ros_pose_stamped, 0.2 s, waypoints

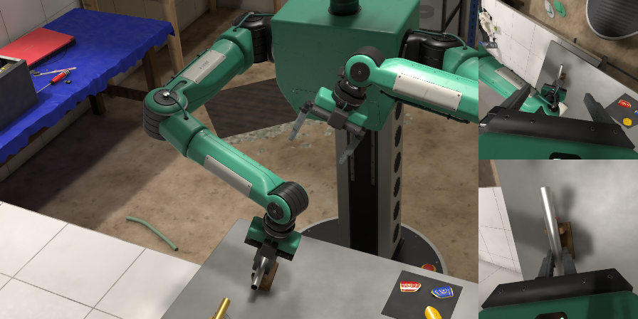R 593 -7 43, 7 -34 -94, -16 93 -34, 17. L 437 79 288, 25 -43 -87, -20 86 -48, 110. Camera 1620 599 1210, -69 -42 -59, -45 89 -11
right_pose: {position: {x: 0.5926, y: -0.0074, z: 0.0426}, orientation: {x: -0.085, y: 0.981, z: -0.173, w: 0.019}}
right_gripper: {position: 0.0171}
left_pose: {position: {x: 0.4367, y: 0.0787, z: 0.2882}, orientation: {x: -0.128, y: 0.958, z: -0.236, w: 0.098}}
left_gripper: {position: 0.1096}

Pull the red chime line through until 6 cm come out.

right_pose: {position: {x: 0.5929, y: -0.0076, z: 0.0374}, orientation: {x: -0.086, y: 0.981, z: -0.172, w: 0.020}}
right_gripper: {position: 0.0000}
left_pose: {position: {x: 0.4366, y: 0.0787, z: 0.2882}, orientation: {x: -0.128, y: 0.958, z: -0.236, w: 0.098}}
left_gripper: {position: 0.1100}
